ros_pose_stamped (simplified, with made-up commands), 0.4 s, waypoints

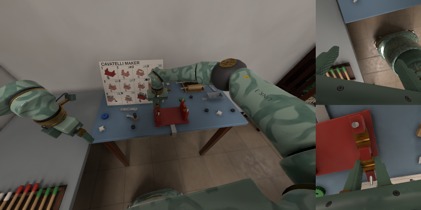R 573 -94 92, -2 1 -100, 6 100 1, 24. L 392 260 193, 1 -1 -100, -50 -87 1, 110. Base. Camera 146 -15 586, 66 -13 -74, -19 -98 0
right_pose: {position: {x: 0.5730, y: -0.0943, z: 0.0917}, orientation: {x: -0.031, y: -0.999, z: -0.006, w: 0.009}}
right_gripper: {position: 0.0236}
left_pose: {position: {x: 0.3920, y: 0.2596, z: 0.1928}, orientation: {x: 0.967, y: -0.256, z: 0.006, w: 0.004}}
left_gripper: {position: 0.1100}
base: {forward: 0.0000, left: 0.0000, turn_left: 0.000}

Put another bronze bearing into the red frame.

right_pose: {position: {x: 0.5732, y: -0.0949, z: 0.0822}, orientation: {x: -0.031, y: -1.000, z: -0.004, w: 0.001}}
right_gripper: {position: 0.0005}
left_pose: {position: {x: 0.3922, y: 0.2597, z: 0.1929}, orientation: {x: 0.967, y: -0.254, z: 0.004, w: 0.006}}
